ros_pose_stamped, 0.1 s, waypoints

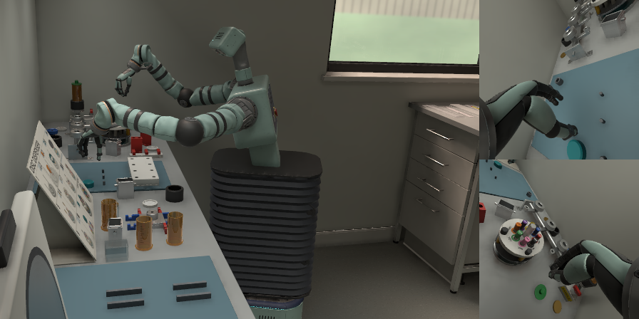R 646 -203 190, 0 0 -100, 77 64 0, 0, tips 14 34 104, 18 45 105, 4 44 104. L 589 391 99, 0 0 -100, -90 43 0, 52, tips 13 -7 104, 20 -72 105, 5 -71 105. Base. Camera -25 2100 713, 6 -95 -32, -99 -8 6
right_pose: {position: {x: 0.6458, y: -0.2028, z: 0.1899}, orientation: {x: -0.423, y: -0.906, z: 0.000, w: 0.001}}
right_gripper: {position: 0.0000}
right_thumb: {thumb_x: 0.0137, thumb_y: 0.0341, thumb_z: 0.1044}
right_index: {index_x: 0.0180, index_y: 0.0446, index_z: 0.1049}
right_middle: {middle_x: 0.0037, middle_y: 0.0441, middle_z: 0.1040}
left_pose: {position: {x: 0.5888, y: 0.3915, z: 0.0987}, orientation: {x: 0.533, y: -0.846, z: 0.001, w: 0.000}}
left_gripper: {position: 0.0518}
left_thumb: {thumb_x: 0.0129, thumb_y: -0.0070, thumb_z: 0.1044}
left_index: {index_x: 0.0201, index_y: -0.0716, index_z: 0.1054}
left_middle: {middle_x: 0.0050, middle_y: -0.0711, middle_z: 0.1055}
base: {forward: 0.0000, left: 0.0000, turn_left: 0.000}

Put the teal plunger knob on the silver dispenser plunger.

right_pose: {position: {x: 0.6459, y: -0.2032, z: 0.1897}, orientation: {x: -0.430, y: -0.903, z: -0.002, w: 0.000}}
right_thumb: {thumb_x: 0.0139, thumb_y: 0.0354, thumb_z: 0.1039}
right_index: {index_x: 0.0178, index_y: 0.0441, index_z: 0.1041}
right_middle: {middle_x: 0.0034, middle_y: 0.0440, middle_z: 0.1045}
left_pose: {position: {x: 0.5853, y: 0.4485, z: 0.0649}, orientation: {x: 0.517, y: -0.856, z: -0.010, w: 0.003}}
left_gripper: {position: 0.0521}
left_thumb: {thumb_x: 0.0130, thumb_y: -0.0069, thumb_z: 0.1044}
left_index: {index_x: 0.0201, index_y: -0.0718, index_z: 0.1054}
left_middle: {middle_x: 0.0050, middle_y: -0.0704, middle_z: 0.1054}
base: {forward: 0.0001, left: -0.0005, turn_left: 0.000}
